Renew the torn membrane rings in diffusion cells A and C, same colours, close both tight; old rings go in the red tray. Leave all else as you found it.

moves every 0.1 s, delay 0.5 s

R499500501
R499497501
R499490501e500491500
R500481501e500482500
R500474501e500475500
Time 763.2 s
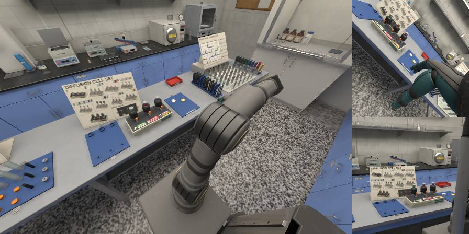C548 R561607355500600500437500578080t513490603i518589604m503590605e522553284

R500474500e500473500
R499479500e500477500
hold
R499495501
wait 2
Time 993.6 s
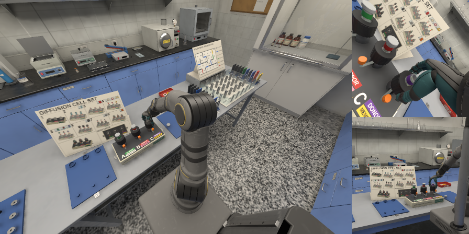C548 R454647368502600500412501548060t513503605i517575605m504575606e514558304

R502501501500427499500
R501502500500430499500
R501502500500437498500
R501501500499450498500
R501501500499469498500
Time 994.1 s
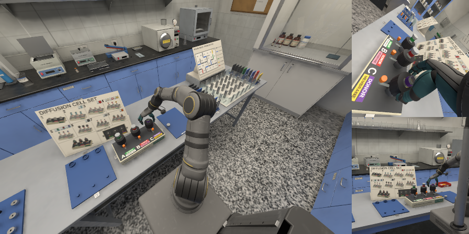C548 R454646368499600501417500443059t513503605i517575605m504575606e516574324

hold
hold
hold
hold
Rt500504500i500496500m500496500
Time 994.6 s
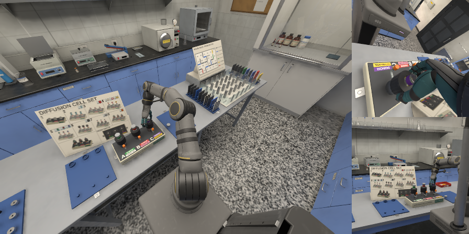C548 R454646368499600500485500401059t513504605i517575605m504575606e502589332

R500499500500501500500i500495500m500495500
R500499500500503500500t500504500m500495500
R501499500500506500500t499504500i500499500m500495500
R501500500500512500500t499504500i500501500m500495500
R501500500500520500500m500500499
R501500500501537500500t501505500i500495500m500498499
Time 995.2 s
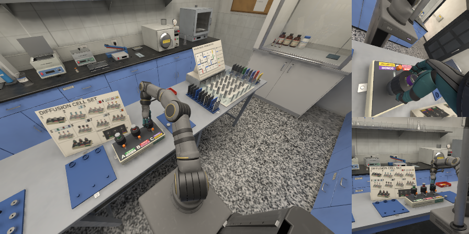C548 R455647368500600500489500401054t513506605i517572605m504573606e501590333

R501499499500554500500t502513499i500490500m500495499
R501499499500566500500t503519497i500486499m500492499
R501499498500571501500i500488499
R500499499500573501500t503520497i499487499m500492499
R500499498500574501500
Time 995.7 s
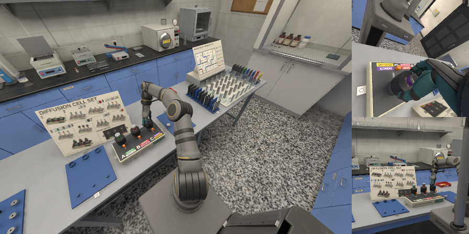C548 R455647368500600500468500405050t512509605i518572605m504571605e506586332

R499499499500574501500m500493499
R499499499500573501500i500489498m500494499
R499500499500568500500
R499500499500563500500
R499500499500556500500
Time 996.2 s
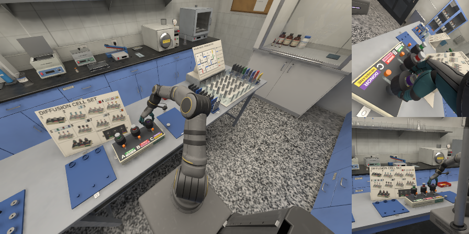C548 R454647367500600501404501473046t512509605i518569606m503568605e518568318

R499499500501547501500t505521497
R498499500501539501500
R498499500501534501500
R497499500500533501500e476498483
R497499500500537500500
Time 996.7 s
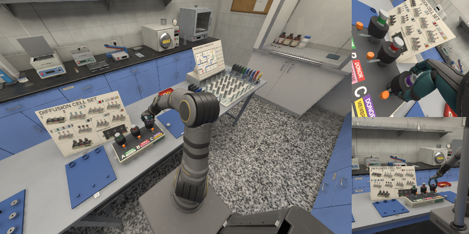C548 R454647368501600499418501557046t511509604i518569605m503568605e510556299

R498499501501541500500
R497498501502546499500
R498498502502553499500
R498498503502562499500t506520497i499487499
R498498503502569499500
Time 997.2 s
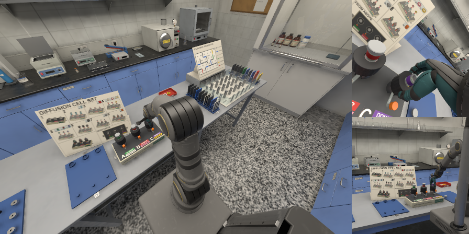C548 R454647368500600499460501592046t511510604i518569605m503568605e499554290

R498499503501572499500
R498499503501573499500
R498499503501573499500
R499499502500573500500
R499499502500573500500
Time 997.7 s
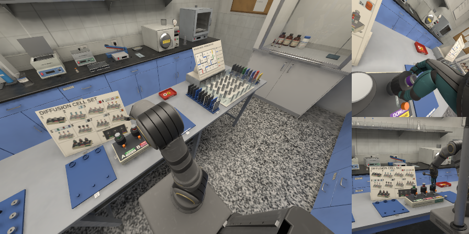C547 R455647368499600499532501595046t512509605i517569605m503568605e485559289

R499499501500565500500
R499499501499555499500
R499499501499537500500
R500499501
hold
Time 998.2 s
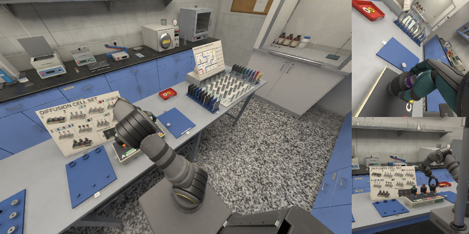C547 R455647368499600501600501510046t511509605i517569605m503568605e469575300

hold
hold
R500499501500499499500t504517498i500489499m501494499
R500499501500497499500t502507500i500495500m500497500
R500499501500490500500t500499500i500501500m500501500
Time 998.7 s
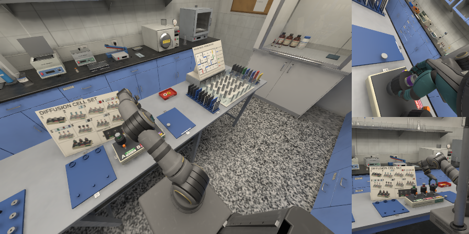C548 R455647368500600500592500460046t513510605i517570605m503569605e468584310

R500499501500481500500i500501500
R500499501500464500500t500498500i500502500m500502500
R500499501500449500500t500498500i500502500m500502500
R500499500500437500500t500495500i500504500m500504500
R500499500500432499500t500495500m501505500
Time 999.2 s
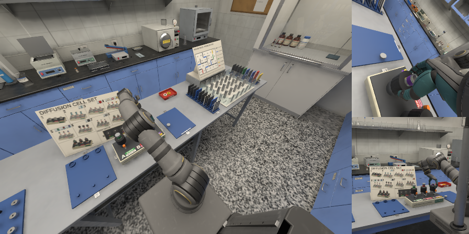C548 R455647368500600500594500465049t513509605i517571606m503570606e468584309

R500499499500431499500i501501500m501503500
R500499499500430499500t499499500
R500499499500430500500
R500500499500430500500
R499500499500431500500
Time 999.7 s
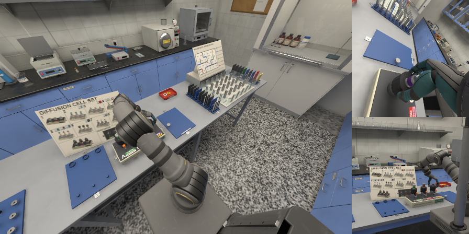C548 R455647368499600500596500530057t513505605i517575606m503574606e471571297

R499500499500433500500
R500500499500443501500
R501499500501454501500
R501499501501463501500
R501499502501467501500
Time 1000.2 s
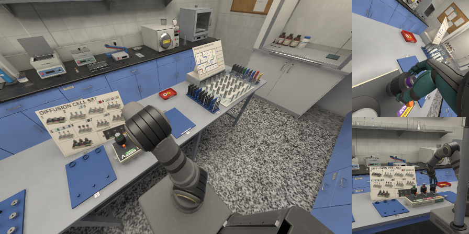C548 R454647368501600499518501598059t512504605i518575606m504575606e487558288

R501499502500468500500
R501498502500468500500e525501517
R500498502500468501500
R499498502500467501500
R499499501500461501500
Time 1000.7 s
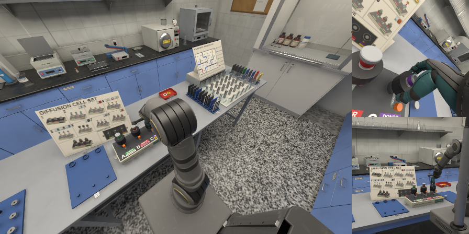C548 R454648367501600500460501592059t512504605i518575606m504575606e500554290

R498498501500449501500
R499498501500439501500e524521541
R499498502499433502500
R500499501499431501500
R501501501499431501500
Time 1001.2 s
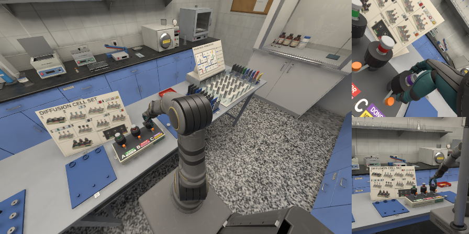C548 R455648368501600500423501564059t512504605i518575606m504575606e510556298

R502501501500431500500
R502502501500431499500
R501502500500431499500
R501502500500431498500
R501501500499435498500
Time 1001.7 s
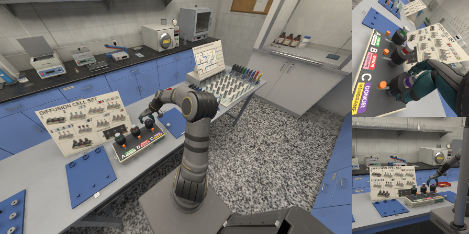C548 R454647368500600501405500469059t512504605i518575606m504575606e516567316

R501501500500441498500
R501501499499455498500
R500501499500473498500
hold
R500500500500496499500
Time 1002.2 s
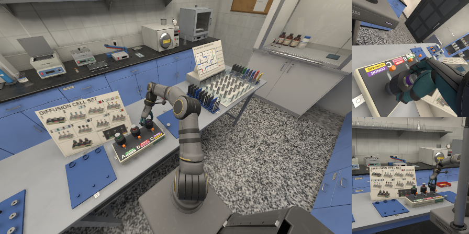C548 R454647368499600501464500407059t512504605i518575606m504575606e506584331

hold
hold
hold
Rt500501500i500498500m500497500
R501500500500501500500t500503500i500496500m500495500
